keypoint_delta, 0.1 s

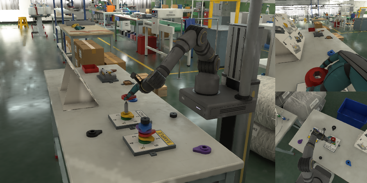R -47 454 1254, -71 69 13, 18 0 98, 32, tips 14 9 105, 13 70 105, 5 38 53. Base. Camera 585, 0 32 95, 100 0 0

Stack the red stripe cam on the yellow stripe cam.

R493513503508505511502505482t500510499i501491499m500500500
